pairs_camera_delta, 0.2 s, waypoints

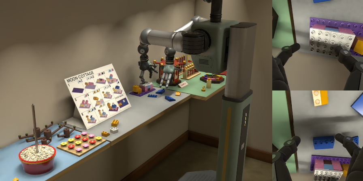R 229 -46 2505, -1 95 31, -43 28 -86, 72, tips 0 -46 145, 23 103 129, 0 44 147, -23 101 131. L 77 -83 2565, 13 86 49, -58 46 -67, 71, tips 0 44 144, 23 -102 129, 0 -44 147, -23 -98 133. Base. Camera 1603, 0 -95 -32

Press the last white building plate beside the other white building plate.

R: position x=-1 y=+1 z=+1 rotation rx=-0.1 ry=+0.0 rz=-0.1 grip=+1 thumb thumb_x=+0 thumb_y=+0 thumb_z=+0 index index_x=+0 index_y=-1 index_z=+1 middle middle_x=+0 middle_y=+0 middle_z=+1 ring ring_x=+0 ring_y=+2 ring_z=-2 | L: position x=+3 y=+21 z=+9 rotation rx=+0.6 ry=+0.5 rz=-0.7 grip=+2 thumb thumb_x=+0 thumb_y=+1 thumb_z=+2 index index_x=+0 index_y=+0 index_z=+0 middle middle_x=+0 middle_y=+0 middle_z=+0 ring ring_x=+0 ring_y=-4 ring_z=-4 | base forward=+0 left=+0 turn_left=+0.0
